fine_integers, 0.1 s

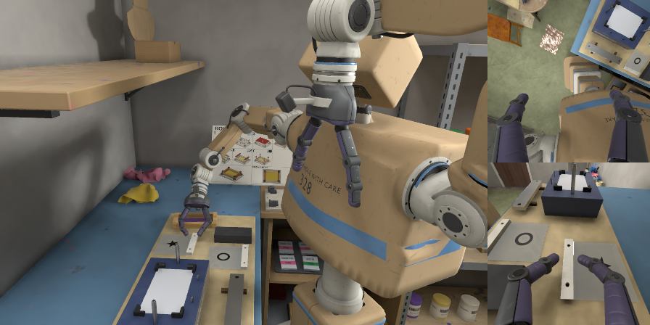R 291 -390 55, 36 74 -57, 90 -43 1, 29, tips 0 -23 146, 0 22 147. L 220 177 452, 0 0 -100, 0 -100 0, 126, tips 0 75 146, 0 -74 147. Base. Camera 531 573 644, -38 -87 -33, -92 39 2
29077,-39000,5515,-20382,-12962,-10780,2860,0,-2323,14601,0,2196,14655,21995,17669,45169,31406,8,10,12610,0,7456,14602,0,-7409,14653,0,0,0

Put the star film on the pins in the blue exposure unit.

29201,-38545,4726,-20447,-13006,-10784,3001,0,-2344,14631,0,2304,14675,21997,17683,45167,31409,10,6,12610,0,7458,14600,0,-7410,14652,-1,-12,2
